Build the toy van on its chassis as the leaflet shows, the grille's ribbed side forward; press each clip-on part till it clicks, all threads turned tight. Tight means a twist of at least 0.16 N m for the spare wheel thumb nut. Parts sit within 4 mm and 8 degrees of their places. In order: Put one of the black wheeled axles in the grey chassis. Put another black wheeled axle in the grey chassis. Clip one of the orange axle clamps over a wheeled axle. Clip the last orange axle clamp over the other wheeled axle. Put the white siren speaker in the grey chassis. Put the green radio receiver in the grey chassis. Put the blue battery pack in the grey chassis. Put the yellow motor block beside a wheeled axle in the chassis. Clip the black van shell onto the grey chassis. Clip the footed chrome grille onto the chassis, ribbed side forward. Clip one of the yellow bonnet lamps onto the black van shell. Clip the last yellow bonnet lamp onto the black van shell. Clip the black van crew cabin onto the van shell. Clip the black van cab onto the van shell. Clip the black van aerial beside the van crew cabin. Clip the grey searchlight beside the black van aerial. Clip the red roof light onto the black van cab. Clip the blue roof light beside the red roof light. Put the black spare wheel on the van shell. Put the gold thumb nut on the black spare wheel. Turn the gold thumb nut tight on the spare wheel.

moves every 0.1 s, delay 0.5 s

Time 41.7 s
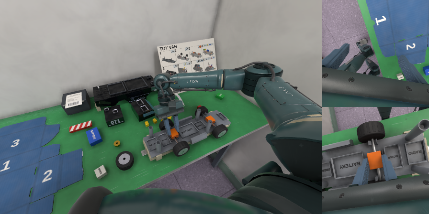C543 R512613330521588456410500457029e570549331 L385582249500600500507500600110e375538175 E475543

R500509500
R500512500
R501515500
R501515500
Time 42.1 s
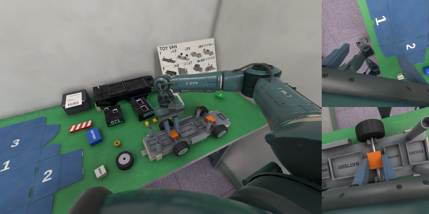C543 R512615330520588456410500457029e570550331 L385582249500600500507500600110e375538175 E475543

hold
hold
R501510500
R501506500
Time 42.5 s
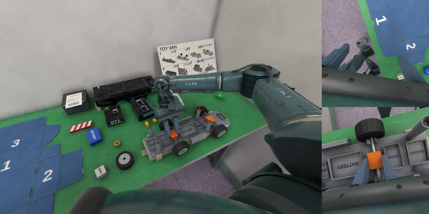C542 R512616331520587456410499457029e569551331 L385582249500600500507500600110e375538176 E475543

R501503500
R500500500
hold
R500500500500501500510
hold
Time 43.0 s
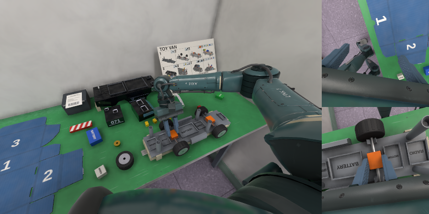C542 R512615330520587456410499457029e570550331 L385582249500600500507500600110e375538176 E475543

hold
hold
R500498500
R500489500
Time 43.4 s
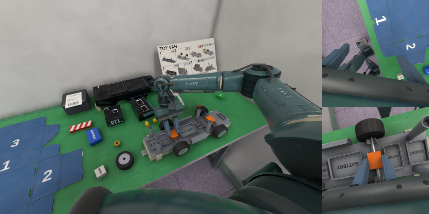C543 R512615330520587456410499457030e570550331 L385582249500600500507500600110e375538175 E475543

R499477499
R494463497
R486456493501501499515e493480504
R470464485504511499500e487483505
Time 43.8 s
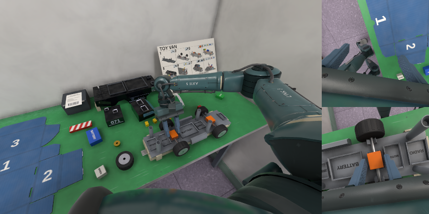C543 R512615330520587456409499458039e570550331 L385582249500600500507500600110e375538175 E475543

R456479477508522498500e479488506
R448494474511529497500
R446502473512532497500
R445505473513534497500
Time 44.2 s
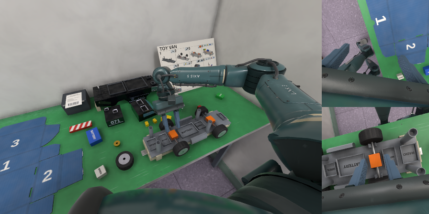C543 R509601328520588456409500458043e570545331 L385582249500600500507500600110e375538175 E475543

R445506474514536497500
R445506474514537497500
R446505475514536497500e444488496
R447505475514534497500e440486491
